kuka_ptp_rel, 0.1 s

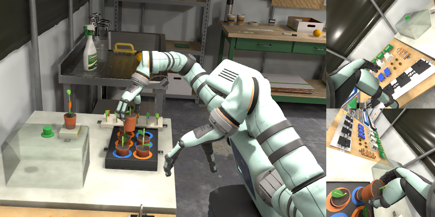R joints 132 91 -80 116 130 -78 42, 517 -188 172, 1 0 -100, 79 62 1, 40, tips 14 11 105, 18 65 105, 3 63 105. L joints 158 106 -79 119 154 -128 94, 410 303 278, 0 0 -100, -100 0 0, 81, tips 13 10 103, 18 -89 104, 3 -90 105. Torso joints 86. Base. Camera 584 955 704, -14 -91 -40, -99 13 7

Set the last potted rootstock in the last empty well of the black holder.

R: PTP_REL {A1 -0.85, A2 4.24, A3 0.82, A4 0.86, A5 2.92, A6 -0.94, A7 -4.01}
R: GRIP(25.4)
